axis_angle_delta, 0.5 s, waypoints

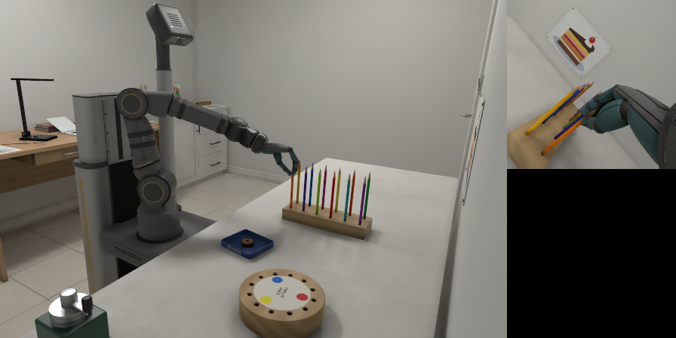R 404 232 937, 44 11 -89, 86 22 46, 0, tips 13 34 104, 21 46 105, 5 47 105. Base. Camera 891 -728 1252, -52 80 -28, 83 55 3

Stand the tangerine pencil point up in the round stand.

position: 0.1 -0.1 1.8; rotation: -0.23 0.97 -0.01 6.6; thumb: 0.0 0.3 -0.1; index: -0.1 -0.3 -0.1; middle: 0.0 -0.2 -0.1
base: 0.0 0.0 0.0
